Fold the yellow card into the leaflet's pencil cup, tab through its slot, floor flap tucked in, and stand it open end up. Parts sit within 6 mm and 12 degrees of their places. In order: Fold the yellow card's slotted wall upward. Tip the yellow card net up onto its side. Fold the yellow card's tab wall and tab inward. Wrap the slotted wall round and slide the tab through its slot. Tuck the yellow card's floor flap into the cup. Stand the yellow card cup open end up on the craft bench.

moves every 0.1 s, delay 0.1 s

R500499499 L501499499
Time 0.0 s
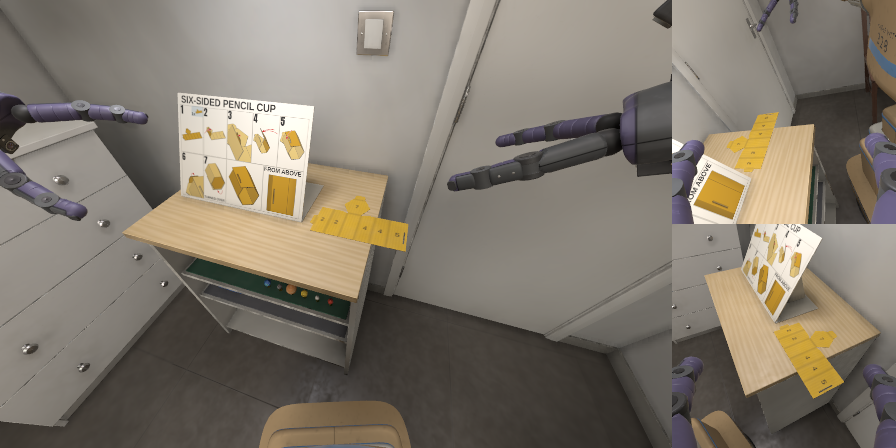C544 R543532309440556558571502571126t500426646i500574647e632517259 L429533312593537506494532405126t500575646i500426647e362529254

R500499499499500501500
R499501499496501503500
R497503500491502506500
R495505502486503510500
R494508503480505514500e499514511
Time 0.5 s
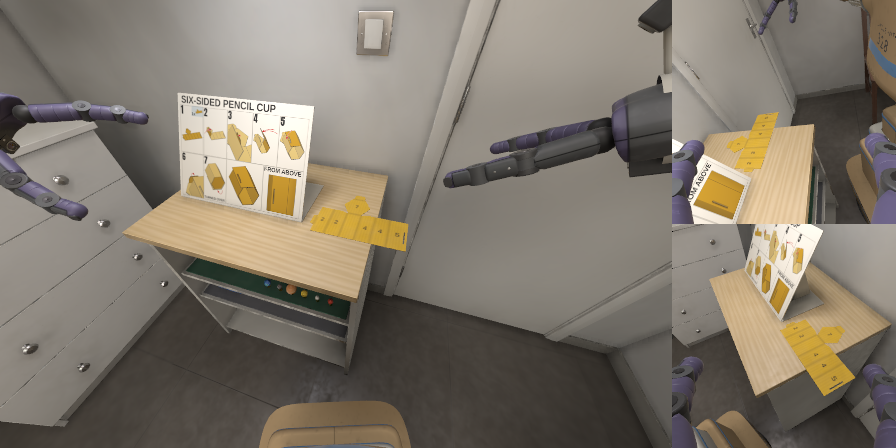C544 R542533309438557553571514569126t500426646i500574647e632518260 L429533312593537506494532405126t500575646i500426647e362529254

R493510505474507517500e498517514
R493512507469509519500e497519514
R493513509464510521500e499522512
R495516512460512523500e499526510
R498519515458514523500e498531509
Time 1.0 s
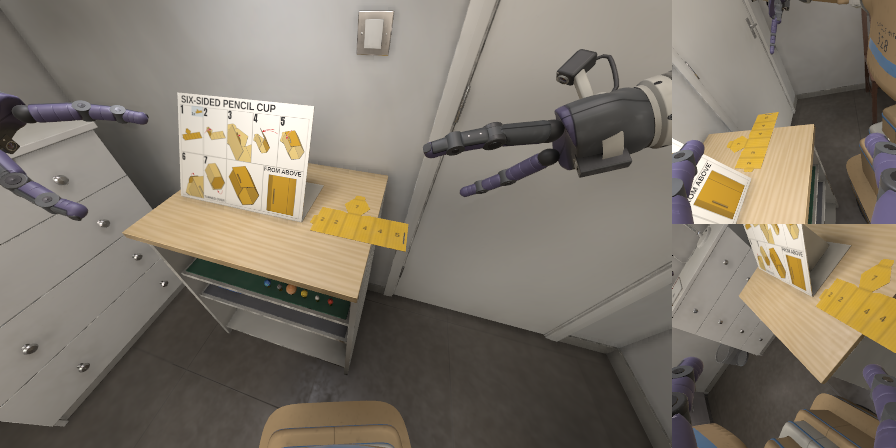C544 R538540313424557530564570531126t500426646i500574647e631527266 L429533312593537506494532405126t500575646i500426647e362529254

R501522517456515522500e499531508
R504525519455516521500e498532504
R507529521455517521500e499534500
R511533520456516519500e499532497
R515537519458516517500e499530495
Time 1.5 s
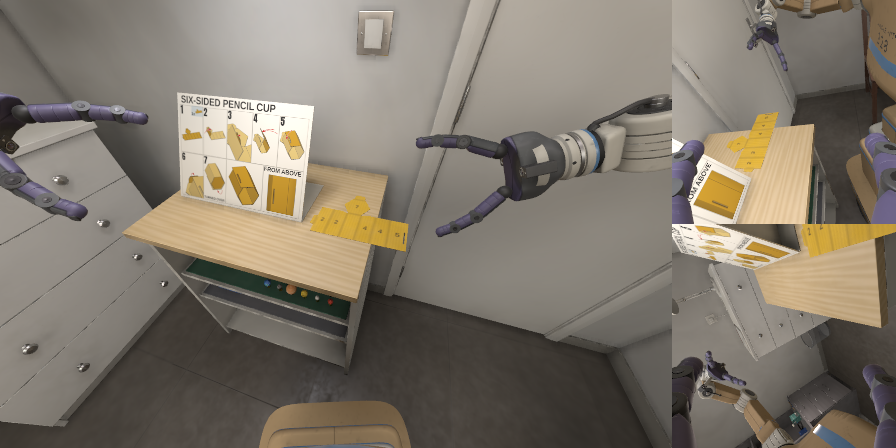C544 R539554324409539513526579445126t500426646i500574647e630545269 L429533312593537506494532405126t500575646i500426647e362529254

R516538516461515515500e499528493
R517538513464514514500e499526492
R516536510469512511500
R515532506474510509500
R513526504480509507500
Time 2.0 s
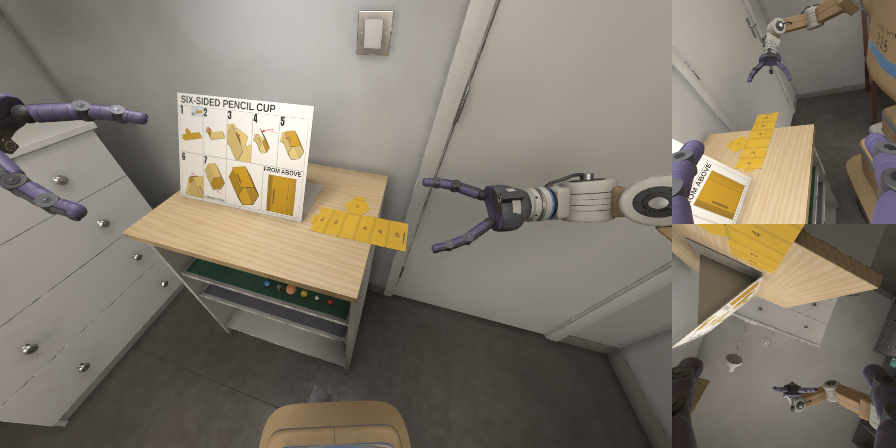C544 R548575332404524515492527404126t500426646i500574647e630559265 L429533312593537506494532405126t500575646i500426647e362529254

R510519502486507505500
R505511500492503502500
R502504499497501501500
hold
hold
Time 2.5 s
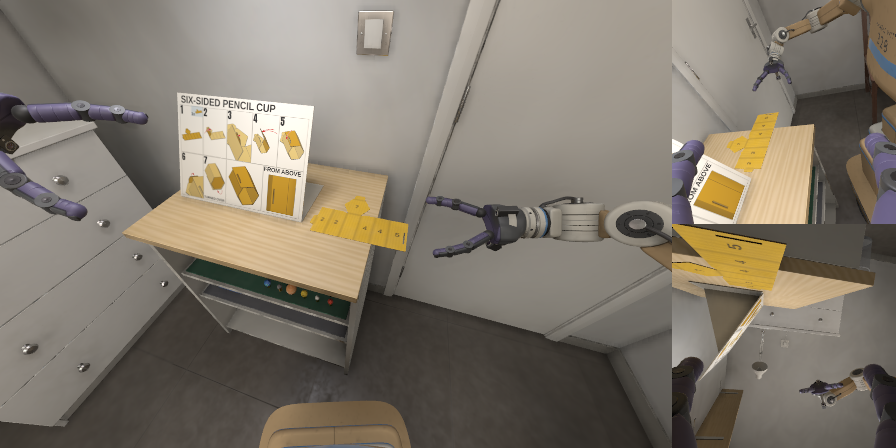C544 R551583333404520519483508402126t500426646i500574647e630563262 L429533312593537506493532405126t500575646i500426647e362529254

hold
hold
R500497498
hold
R500498498
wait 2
R502504500493503502500t500504500i500495500 Lt500496500i500505500
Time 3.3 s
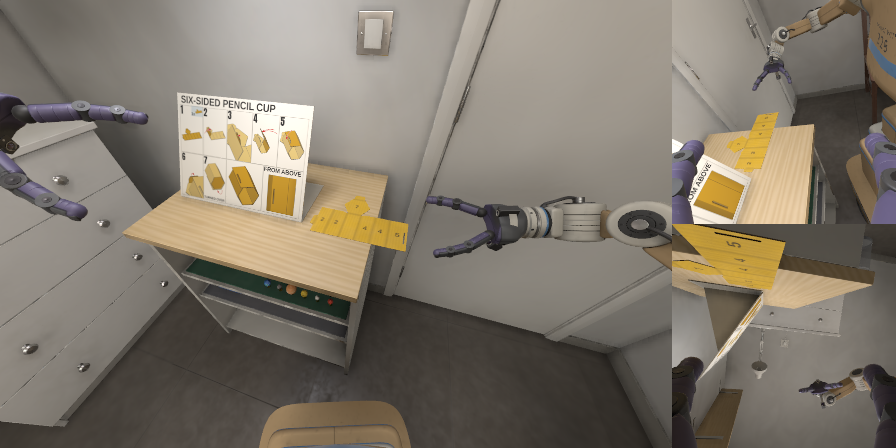C544 R551582333404520519483508402126t500426646i500574647e630563262 L429533312593537506493532405126t500575646i500426647e362529254

R503511502486505505500t500512500i500488500 Lt500488500i500512500
R504517503482507507500t500512500i500489500 Lt500488500i500512500
R504521503478509509500t500510500i500489500 Lt500490500i500511500
R504520503476510510500t500507500i500489500 Lt500493500i500511500
R504520503476510510500t500505500i500489500 Lt500495500i500511500
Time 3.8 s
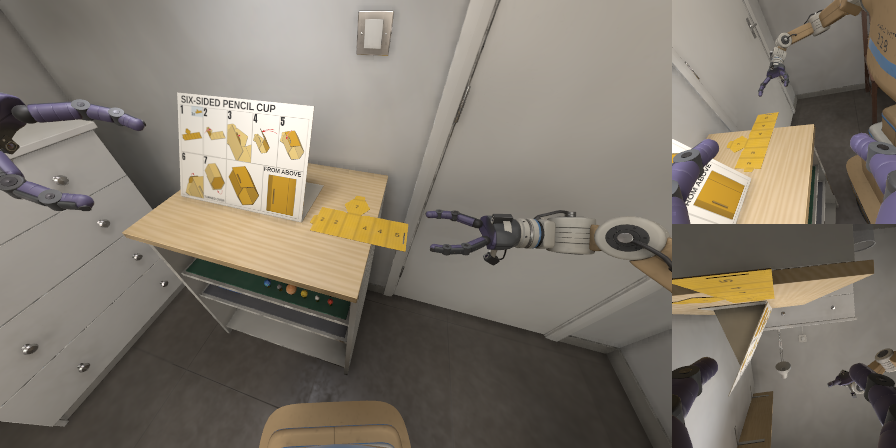C544 R553589334404516524473480406106t500438646i500561647e629568260 L429533312593537506493532405106t500562646i500439647e362529254

R504520503476510511500t500505500i500489500 Lt500495500i500511500
R503519502477509511500t500506500i500489500 Lt500494500i500511500
R503517503477509512500t500507500i500489500 Lt500493500i500511500
R502516503477509512500t500508500i500489500 Lt500492500i500511500
R501515503477509513500t500508500i500489500 Lt500492500i500512500
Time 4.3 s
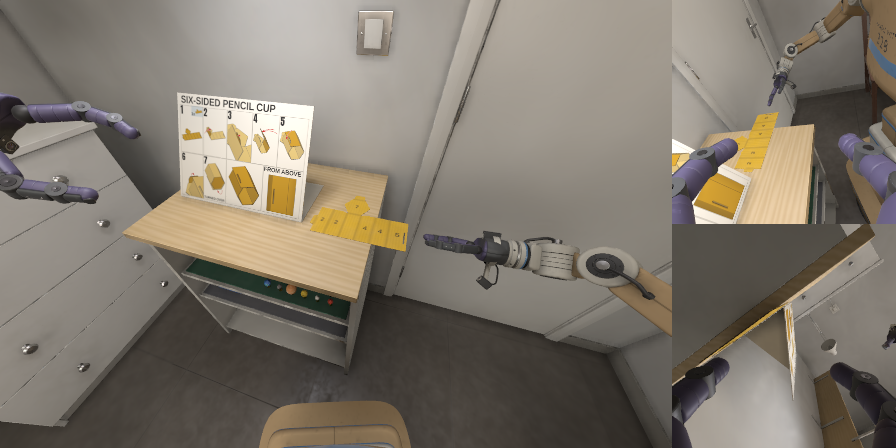C544 R555600337407509535468435431079t500448647i500544647e626578255 L429533312593537506493532405080t500552646i500456647e362529254

R501513503477510513500t500508500i500488500 Lt500492500i500512500
R501511504478510513500t500508500i500488500 Lt500492500i500512500
R500510505478509515500t500507500i500488500 Lt500492500i500511500
R500508505479509515500t500511499i500494499 Lt500489500i500506500
R500506506481508514500t500512500i500495500 Lt500488500i500504500
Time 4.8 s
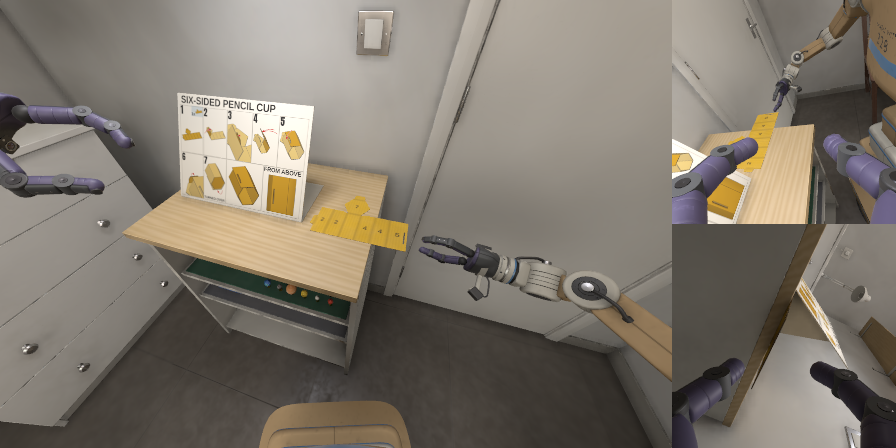C544 R556608340412504548481406472050t500460647i500528647e621587250 L429533312593537506493532405050t500540646i500473647e362529254

R496503507484507513500t500512500i500498500 Lt500487500
R492503509487506511500t500502500i500494499 Lt500497499i500507498
R490501509493504506500t500509497i500484495 Lt500492497i500516495
R488499509t500504499i500496499 Lt500497500i500499500
R492498505t500510498i500492497 Li500495502
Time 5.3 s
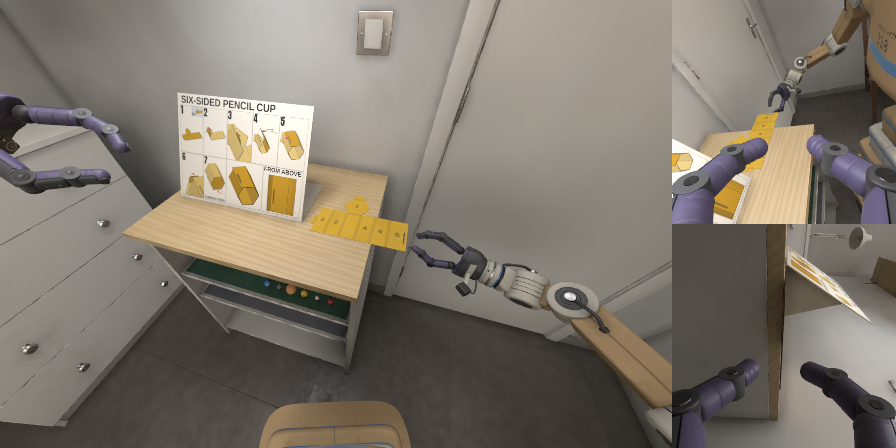C544 R553610345418500557500400500028t500473646i500518646e614594249 L429533312593537506493532405028t500526645i500482645e362529254

Rt500499501i500509502 Li500492502
hold
hold
Rt500499501i500504501 Li500499500
hold
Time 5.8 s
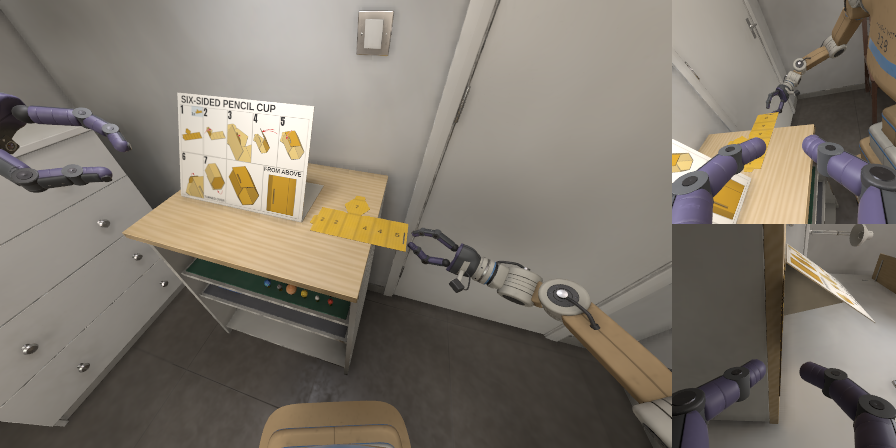C544 R551610346418500558500400500028t500477645i500521646e613595250 L429533312593537506493532405029t500523646i500478646e362529254

L501498498
L501497497
hold
hold
hold
R495500504t500505500i500496500
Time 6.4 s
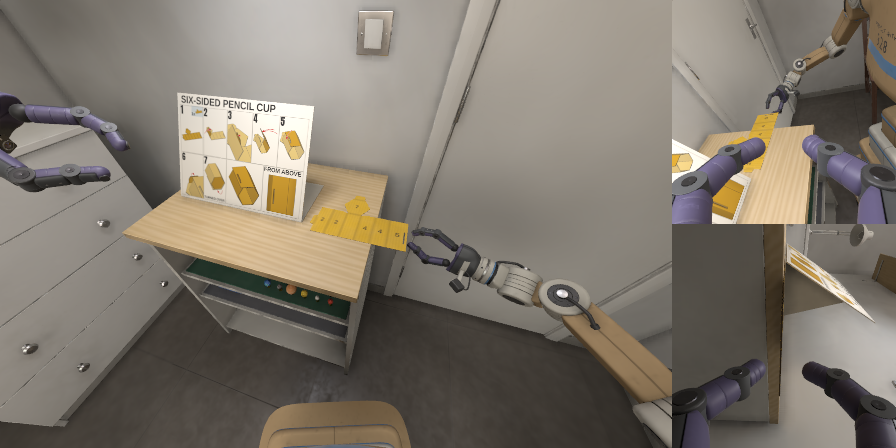C544 R551610346418500558500400500029t500477646i500523646e613595250 L429533311593537506493532405030t500523646i500477646e362529254

R489501508500499500500
R486500509t500505500i500496500 L501499499
R487499509t500505500i500496500
R489498506t500505500i500496500
R493499504t500505500i500496500
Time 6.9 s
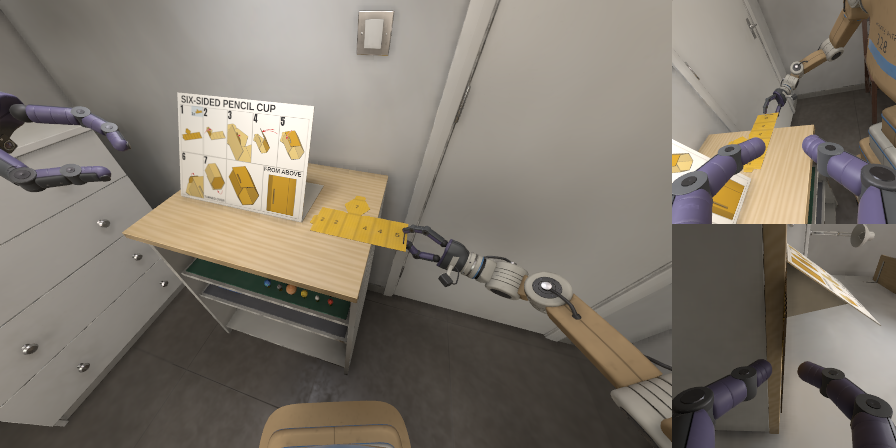C544 R545611351418500557500400500019t500483646i500518646e609596255 L429533312593537506493532405030t500523646i500477646e362529254

R497499502t500505500i500496500
Rt500505500i500496500
Rt500505500i500496500
Rt500505500i500496500
Rt500505500i500496500
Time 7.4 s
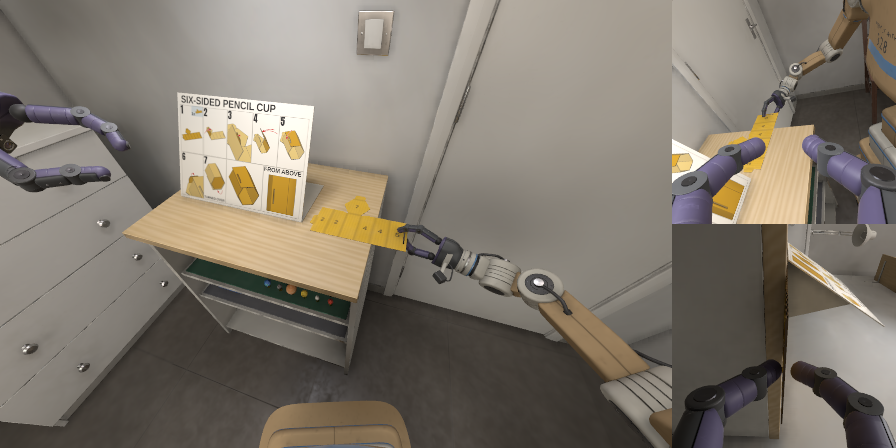C544 R543611352418500557500400500005t500491646i500513646e608596257 L429533311593537506493532405030t500523646i500477646e362529254

Rt500503500i500495500
Rt500501500i500495500
Rt500509495i500487494
R501496499t500518489i500475485
R505487498t500525484i500467477
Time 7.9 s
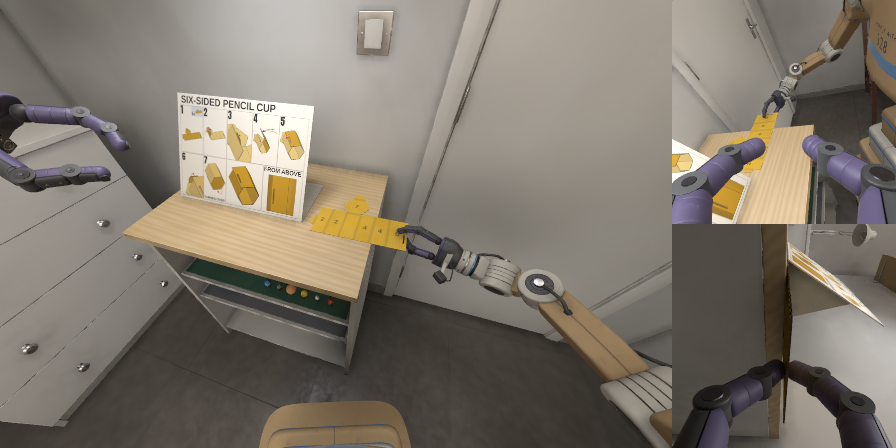C544 R543611352418500557500400500000t500494646i500508647e608596257 L429533311593537506493532405030t500523646i500477646e362529254

R509478497502501500500
R510477492507505500500
R507480486514509499500
R496484478518514501500t500523486
R485486472519518503500
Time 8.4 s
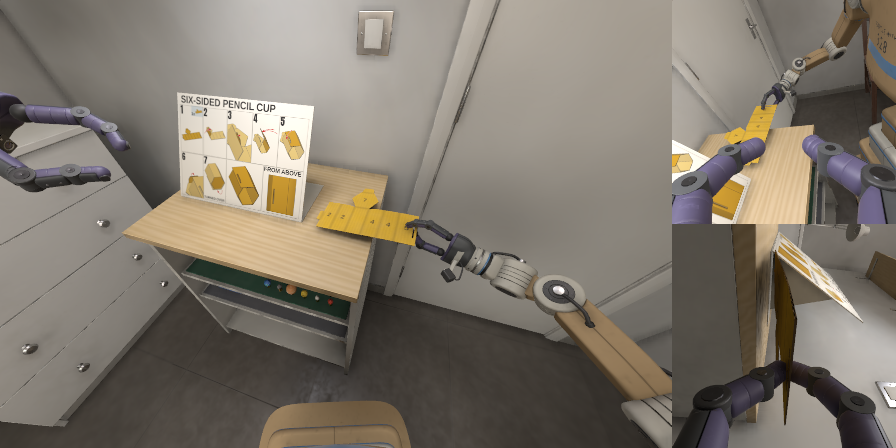C544 R547602349422495562498401490000t500496645i500508646e611597249 L429533311593537506493532405030t500523646i500477646e362529254

R475486469516519506500
R467484469511518510500
R463482475506514512500
R464480481503511512500
R468480486501507511500
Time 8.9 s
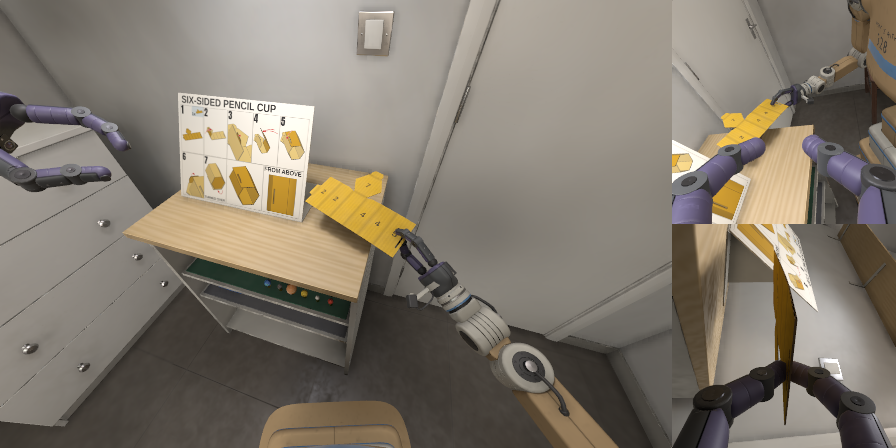C544 R533593335447471579503406467000t500496645i500508646e590610225 L429533312593537506493532405030t500523646i500477646e362529254

R473481489500505509500
R480485492500503507500
R487488495501501505500
R494493497501500503500
hold
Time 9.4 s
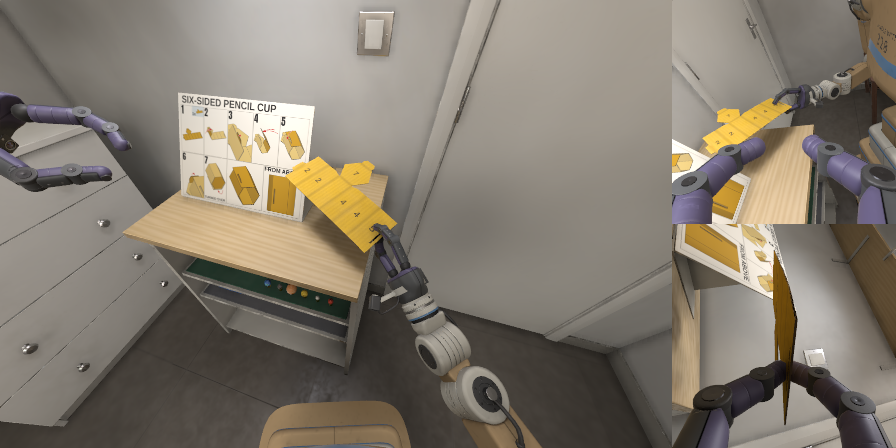C544 R520584330459463583514407466000t500496645i500508646e572612220 L429533312593537506494532405030t500523646i500477646e363529254

R500499499
hold
R501499499500500500500
hold
R501497499 L501497498
R501494499e498496500 L502493498e501497503
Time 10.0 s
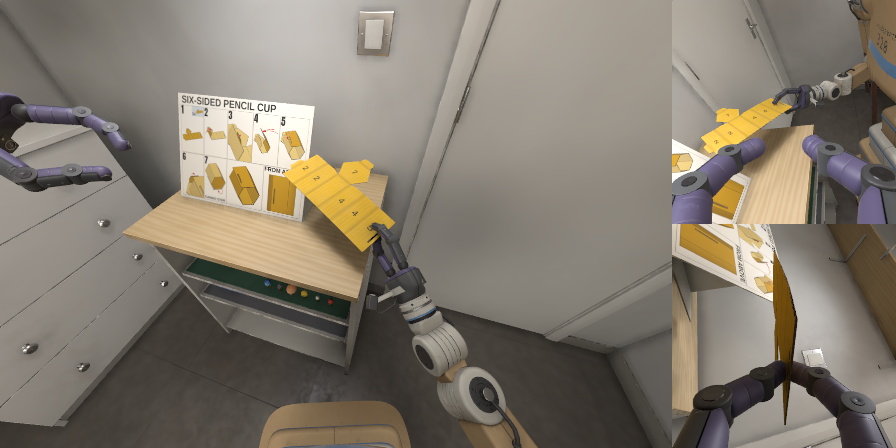C544 R519584330459462583515407466000t500496645i500508646e572612219 L429533312593537506494532405030t500523646i500477646e363529254

R501489499e498490501 L502488499e502493505
R501483499e500484501 L501484499e503487506
R501479499e501481502 L501480498e503483506
R501475499e500480502 L502475498e504479506
R501475499e500481502 L502475499e504478506
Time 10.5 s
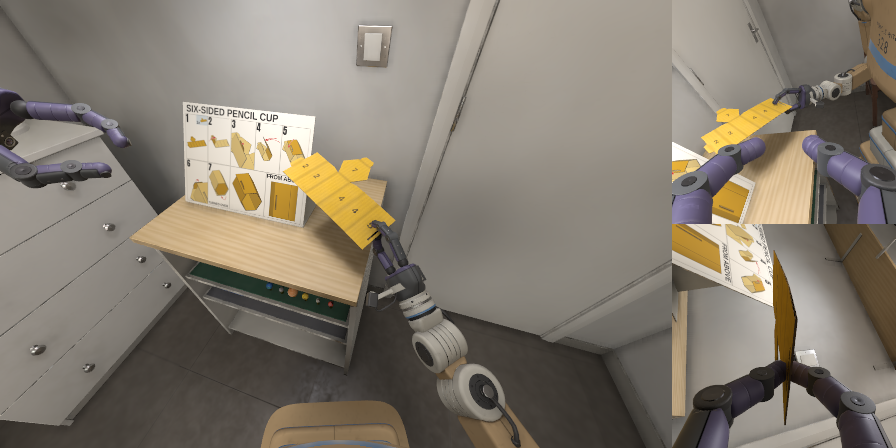C544 R519583331459462583515407465000t500496645i500508646e571614220 L429532312593537506494532405030t500523646i500477646e363531257

R501476499e500481502 L502476499e504478505
R501479499e500481502 L502479499e502480502
R501480499e500481501 L502479498e501480501
R501481499e500480501 L501480498e501480500
R501479499e500479501 L501479499e501479500
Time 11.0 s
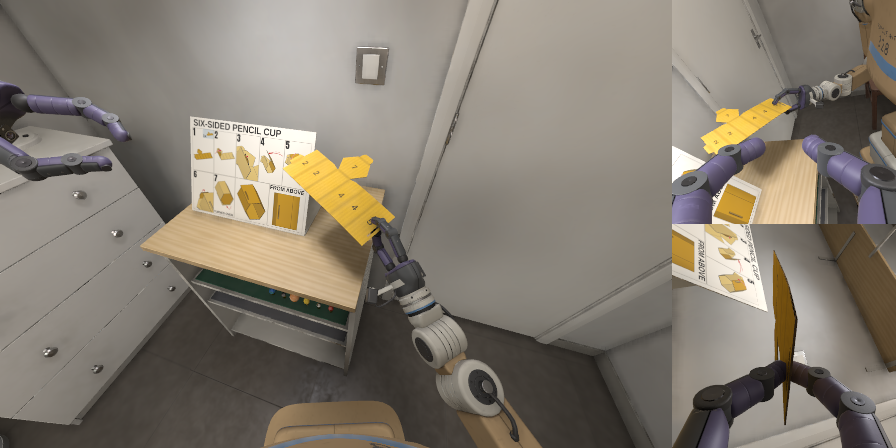C544 R519582332459462583515407466000t500496645i500508646e572614222 L429531314593537506494532405030t500523646i500477646e365530260

R501478499e500479501 L502478499e501478501
R501477499e500479502 L502477499e501477501
R501478499e500480502 L501477499e501477500
R501479499e500480501 L501478498e501479500
R501480499e500480501 L502480498e501480500
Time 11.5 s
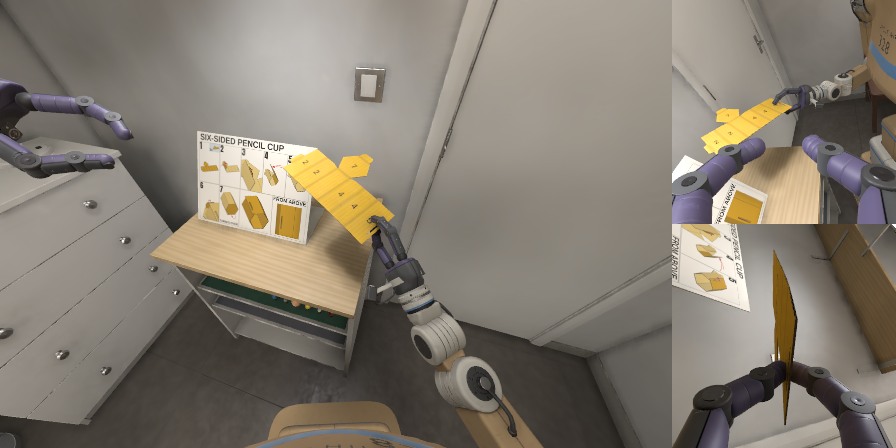C544 R519582333459462583515407466000t500496645i500508646e572614223 L429531315593537506494532405030t500523646i500477646e365529261

R501478499e500479501 L502479499e501479501
R501479499e500479501 L502479499e501479501
R501479499e500479501 L502478499e501478500
R501479499e500480501 L501478498e501479500
R501478499i500467477e500480501 L501477498e501478501
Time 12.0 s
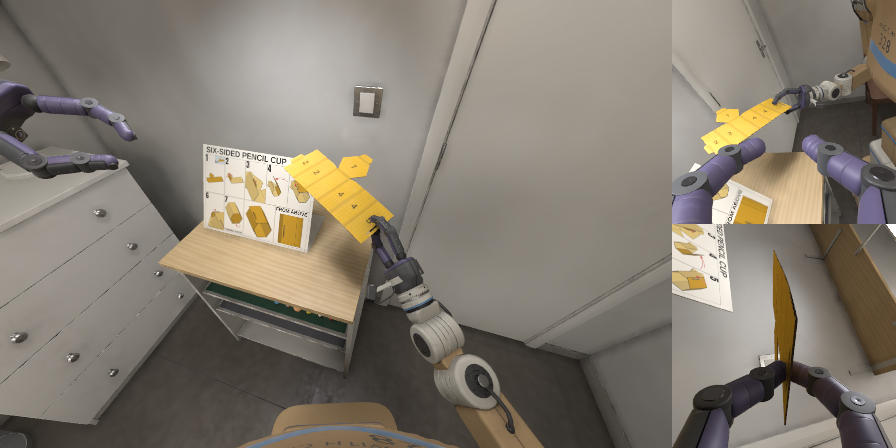C544 R519582334459462583515407466000t500496645i500508646e572614224 L429532316593537506494532405030t500523646i500477646e365530261

R501479499e500480501 L502480499e501480501
R501480499e501480501 L502481499e501481501
R502482499e501479501 L502482499e500481500
R502487499e500482500 L502486498e499485499
R501492499e500490501 L502491498
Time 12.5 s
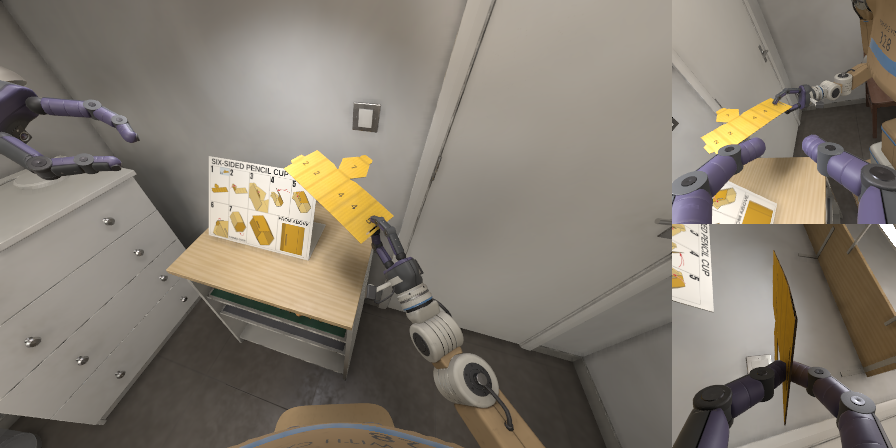C544 R519584335459462583515407465000t500496645i500508646e573614225 L429533317593537506493532405030t500523646i500477646e365530262

hold
hold
hold
hold
hold
L507506506507503498500e499505501
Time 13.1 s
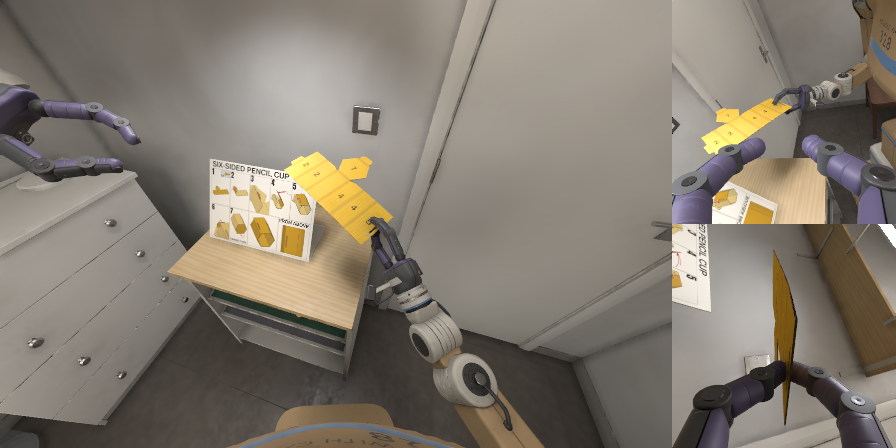C544 R519584335459462583515407466000t500496645i500508646e573613225 L429533317593537506493532405030t500523646i500477646e365529261

L513516513515506497500
L518523518522507495500
L521527521527507493500
L523529519529507492500
L524528516530505492500
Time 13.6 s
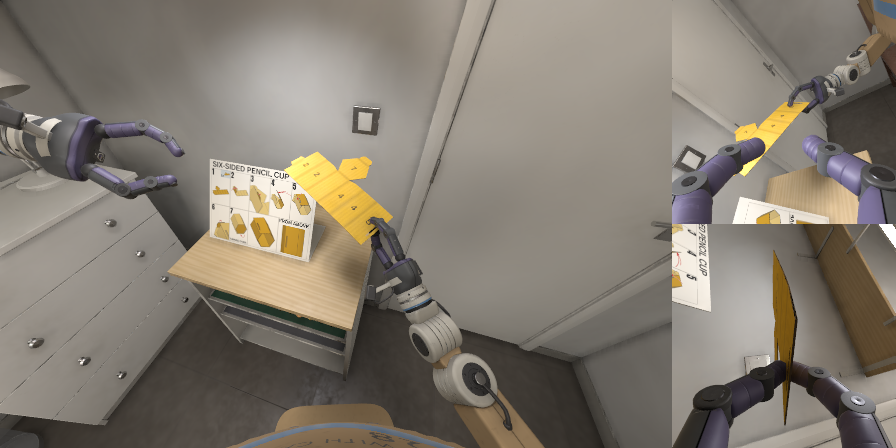C544 R519584335459463583515407466000t500496645i500508646e573613225 L437545326596527506487564424030t500523646i500477646e365538263

L525528514531503492500
L525527513531501492500
L525526512530499492500
L526527511530496493500
L527527512530493495500
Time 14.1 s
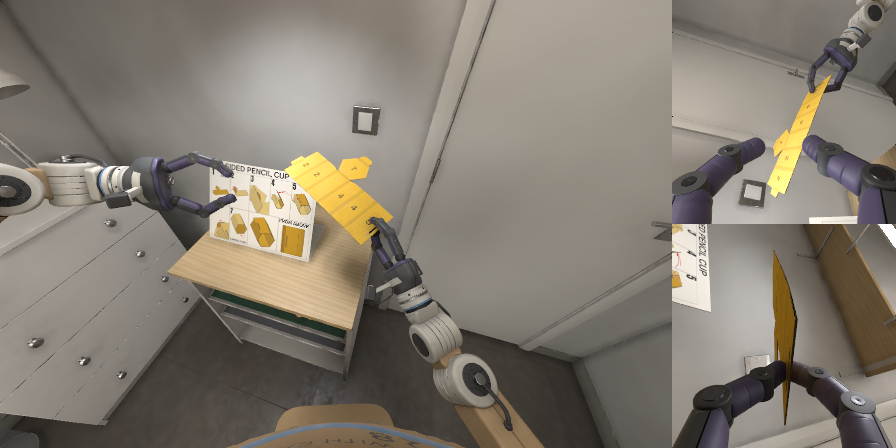C544 R519584335459463583515407466000t500496645i500508646e573613225 L451560334599507512496596472030t500523646i500477646e368553266

L528527513530491498500
L530528515528489502500
L532528516525489505500
L533520514517492505500
L532509511508495503500
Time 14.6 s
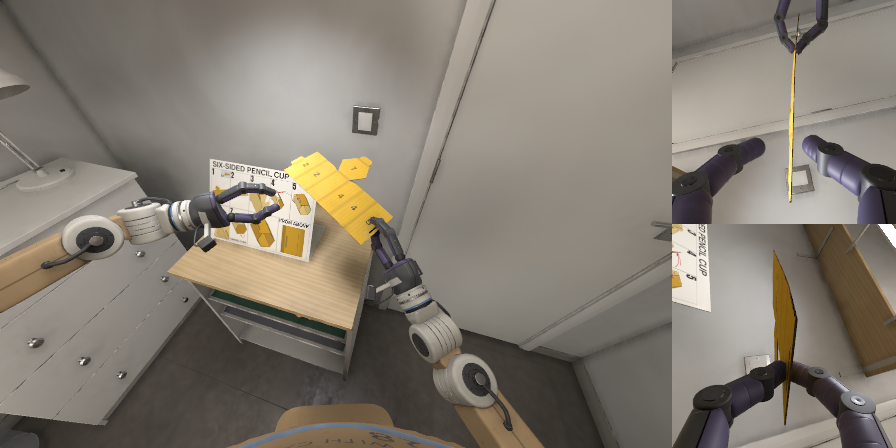C544 R519584335459463583515407466000t500496645i500508646e573613225 L466575343596499528495598522030t500523646i500477646e374567268

L527502507e514503514
L520499505
L511498502
L504498500500500501500
hold
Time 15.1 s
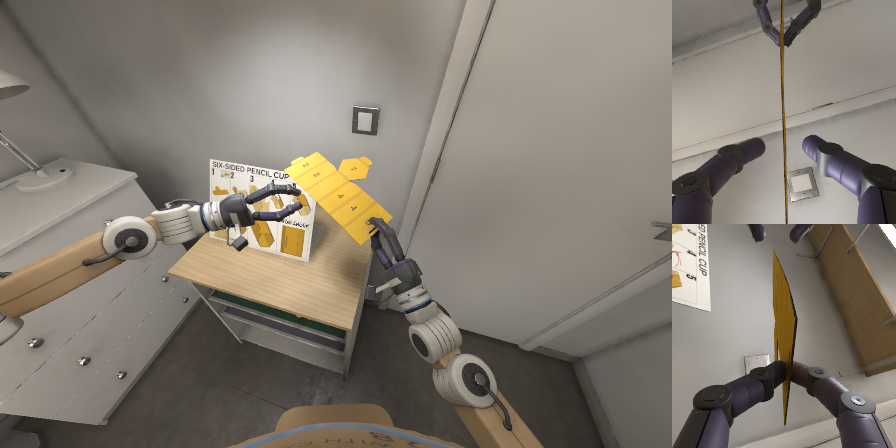C544 R519584335459462583515407466000t500496645i500508646e572613224 L476577346595499531493596525030t500523646i500477646e381570274

hold
L509499501t500494500i500504500
L518498504
L521498505499499500500t500494500i500504500
L520498505t500494500i500504500
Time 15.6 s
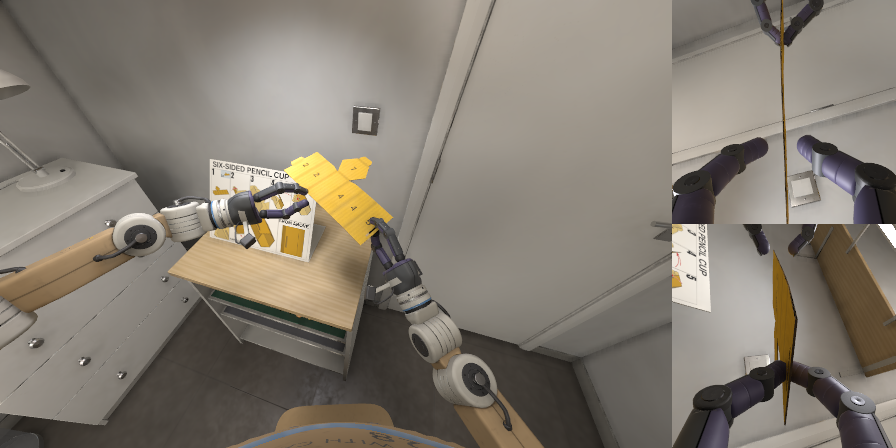C544 R519584335459462583515407466000t500496645i500508646e572613225 L481577348595499531492596525021t500518646i500480646e383570276

L516498504t500494500i500504500
Rt500522487i500466477 L512498502t500494500i500504500
Lt500494500i500504500
L502499499t500494500i500504500
Lt500495499i500504500
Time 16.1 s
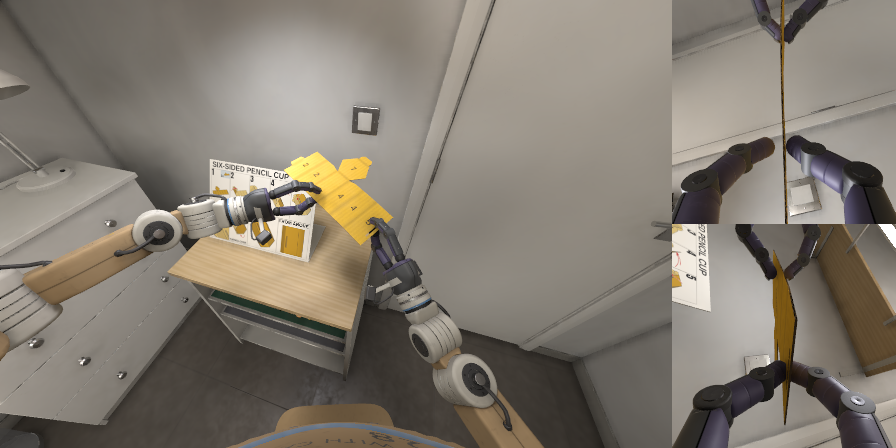C544 R519584335459462583515407466000t500496645i500507646e572613224 L487576350595500531492597524007t500509646i500485646e388571280

Li500504500
Lt500498500i500505500
Li500505500
Rt500517491i500473484 Lt500500499i500501500
R501498498500499500500t500506498i500490496 Lt500491495i500513494
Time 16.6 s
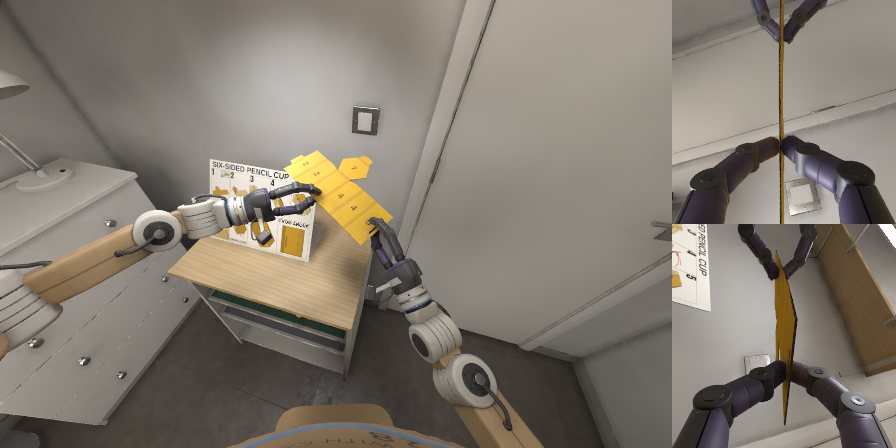C544 R519584335459462583515407466000t500496645i500507646e572613224 L487577350595500531492597524000t500506646i500490647e388571280

Rt500499500i500501500 Lt500481489i500526485
R501499499t500497500i500503500 Lt500476485i500534477
R501500498t500495499i500504499 Li500533479
R504501493t500482500i500516500 Lt500478486
R508502487i500514500 Li500533479
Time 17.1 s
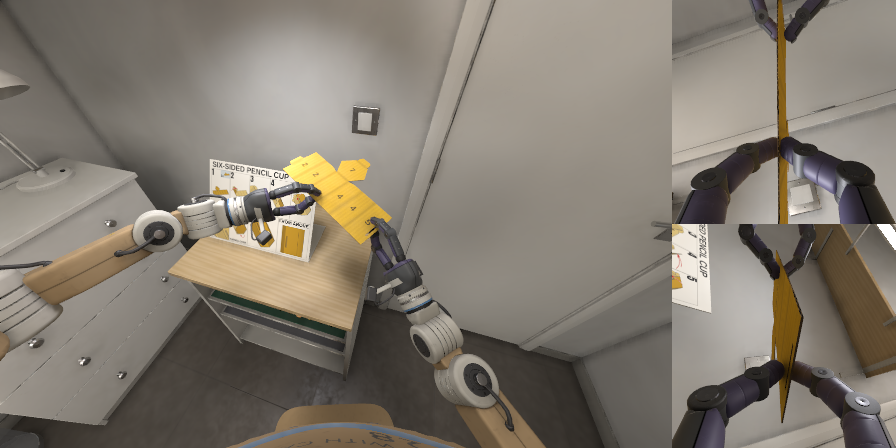C544 R519585334459463583515407466004t500491645i500511646e573613224 L487577350595500531492597524000t500503644i500492646e388571279

R515499481501497499500i500509501
R520492478502492497500t500497500 L501499498501501501500
R520481481505483496500 L500501497504502503500
R515475488510475495500 L499504496507503505500
R497486501515473494500 L497508495510505507500
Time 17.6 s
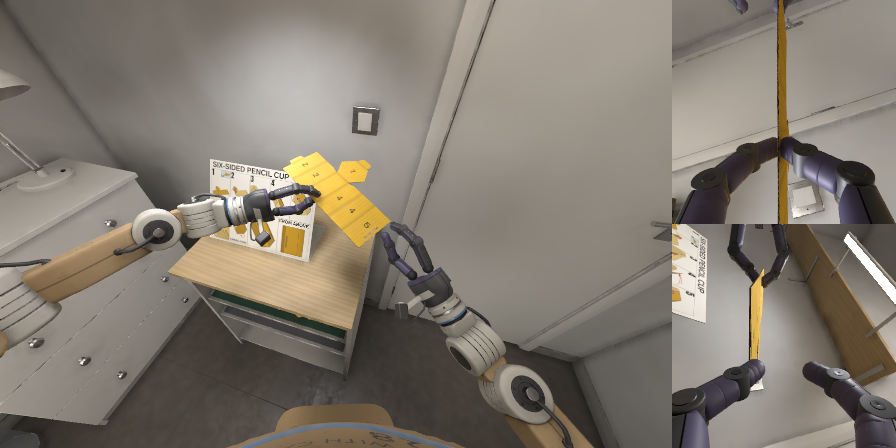C544 R527580325443461572517408464030t500477646i500523647e588610221 L487577349596501530490595528000t500503644i500492646e388571280

R479502513519475495500 L496510493513507510500
R468511518522478496500 L494512491515509513500
R465512518525481495500 L493513489518510514500
R468508517527484494500 L493514489520510515500
R473502515528486493500 L494514488520511516500
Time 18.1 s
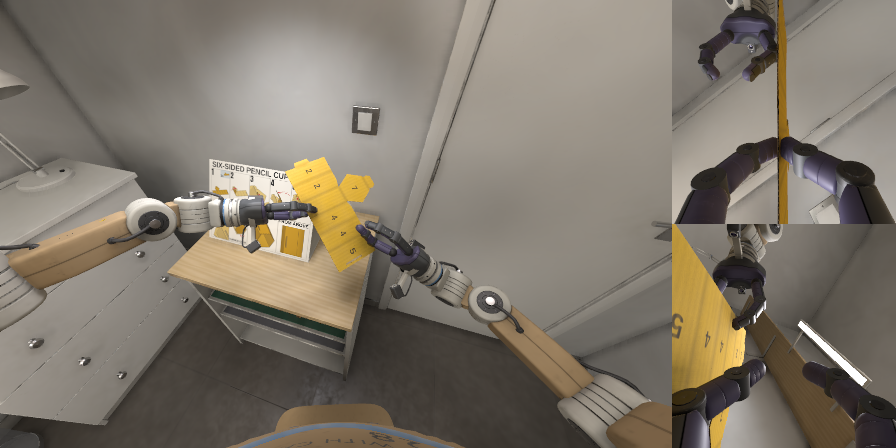C545 R513583330417448523529426439029t500477646i500523647e596604255 L484585345597516517477579557000t500503644i500492646e386564282

R480495511528490491500 L495513488520511517500
R485488507529492488500 L495512488520511517500
R492480503528494486500 L496511488519510515500
R498473500527495483500 L497510488519510515500
R503468498525496480500 L497509489516509514500
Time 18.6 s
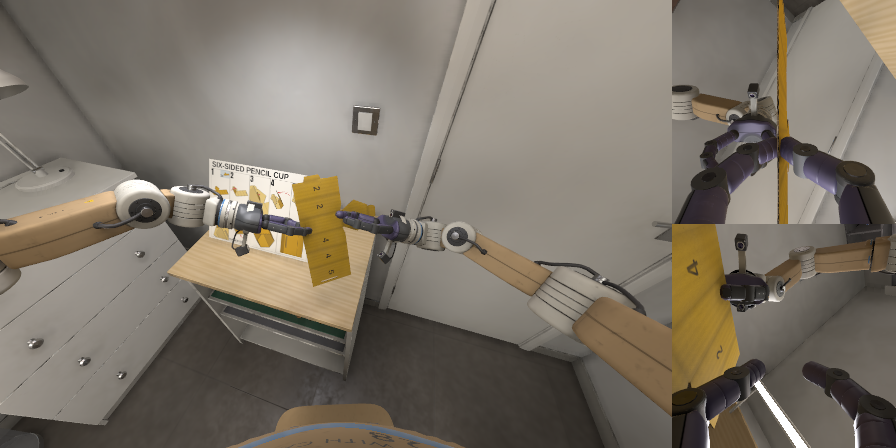C545 R504578334408465484530460413029t500477646i500523647e591582287 L481594338592539509473544585000t500503644i500492646e385554284

R504465500522497477500 L498507491513507511500
R496471510516497474500 L499505494509505507500
R487476521512496473500 L499503495506503505500
R481483525508496476500 L499500497503502503500
R480489523505497481500
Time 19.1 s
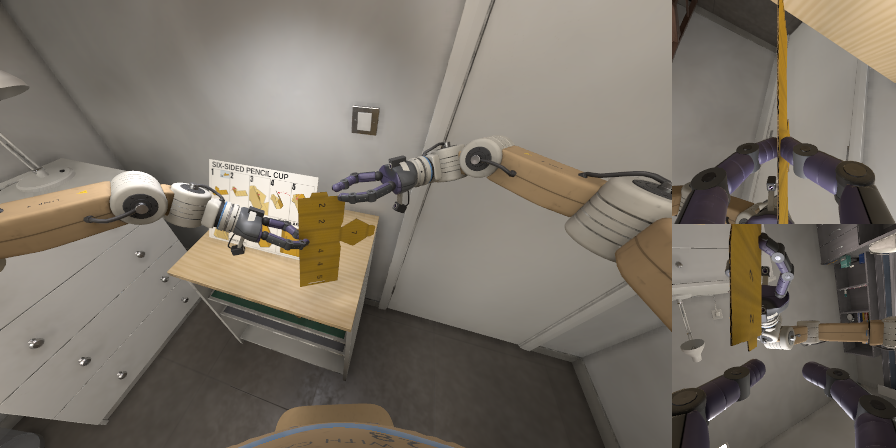C545 R501565341405515472524478406029t500477646i500523647e593549300 L480597335585551509477522595000t500503644i500492646e384548285

R483498514504499488500
R487505503502500495500
R494505498
hold
hold
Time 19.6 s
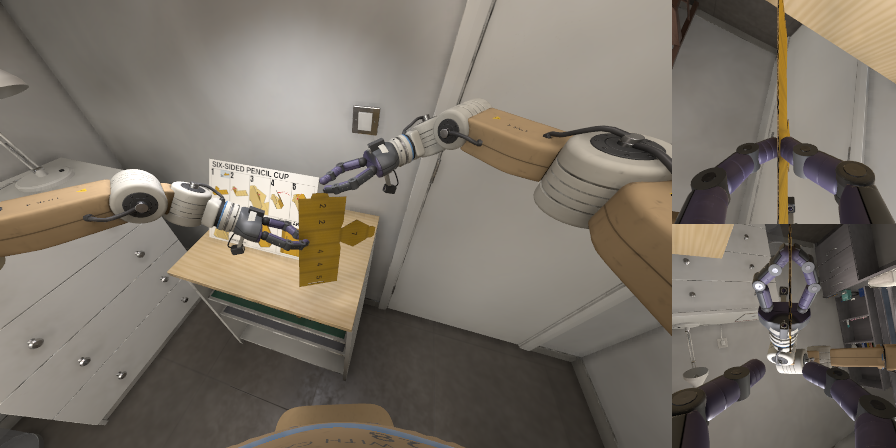C545 R495566346409530471523478405029t500477646i500523647e576537304 L480597335585552508477522595000t500503644i500492646e385548285

hold
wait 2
R501499496
hold
R501499496
hold
